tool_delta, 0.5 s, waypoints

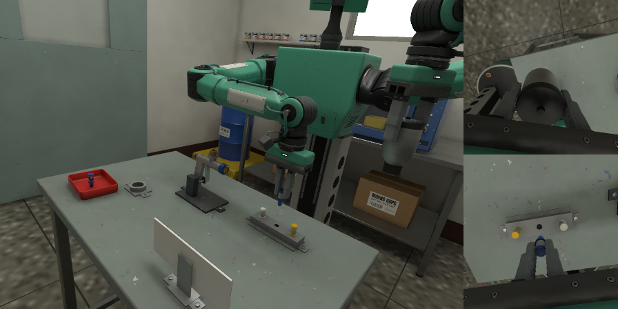R 163 311 626, -1 100 0, -74 0 68, 14. L 335 102 494, 0 100 1, -92 0 -39, 58. Base. Camera 436, 3 34 94, 99 -10 0

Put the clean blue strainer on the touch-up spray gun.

R509555396500500500495 L500500500500500500491 B500500500
